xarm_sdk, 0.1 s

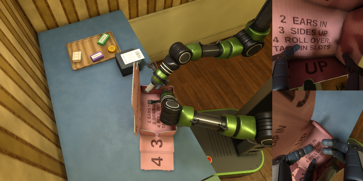R 530 -103 93, 26 -2 -96, -75 -63 -19, 19, tips 0 -19 129, 12 18 130, -12 18 130. L 475 -40 36, -4 -27 -96, -11 -96 28, 126, tips 0 76 143, 12 -56 148, -12 -86 140. Base. Camera 624 395 921, -2 -52 -86, -100 8 -3
right.set_servo_cartesian([529.8, -102.6, 93.5, -168.7, -10.3, -51.7])
right.set_gripper_position(130)
right.move_thumb(0.0, -18.8, 128.9)
right.move_index(11.5, 17.7, 130.4)
right.move_middle(-11.5, 17.6, 130.1)
left.set_servo_cartesian([475.0, -39.7, 36.1, 164.0, 0.3, -6.6])
left.set_gripper_position(850)
left.move_thumb(0.0, 75.7, 142.9)
left.move_index(11.5, -55.5, 148.4)
left.move_middle(-11.5, -85.5, 140.0)
base.move(0.0, 0.0, 0.0)

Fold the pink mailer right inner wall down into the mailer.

right.set_servo_cartesian([527.8, -126.4, 90.3, -169.2, -10.1, -53.2])
right.set_gripper_position(129)
right.move_thumb(0.0, -18.3, 128.9)
right.move_index(11.5, 17.3, 130.7)
right.move_middle(-11.5, 17.4, 130.1)
left.set_servo_cartesian([468.8, -47.3, 19.1, 160.7, 1.3, -7.4])
left.move_thumb(0.0, 87.7, 137.9)
left.move_index(11.5, -70.5, 146.4)
left.move_middle(-11.5, -77.5, 144.0)
base.move(0.0, 0.1, 0.0)
